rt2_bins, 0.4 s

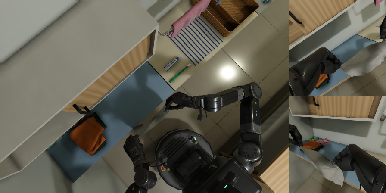R 462 -96 207, 7 63 -77, 96 15 22, 0, tips 13 48 123, 23 52 126, 1 50 127, -13 47 122, -28 49 109. L 458 121 221, 19 -20 -96, -97 12 -21, 0, tips 13 -49 123, 21 -53 126, 2 -47 125, -13 -47 121, -27 -49 109. Base. Camera 501 34 1179, 9 -8 -99, -67 -74 0

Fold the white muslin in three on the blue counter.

0 134 128 106 127 136 127 255 128 128 128 128 128 128 128 128 128 128 128 128 128 128 128 134 128 105 129 136 128 254 128 128 128 128 128 128 128 128 128 128 128 128 128 128 128 128 128 128
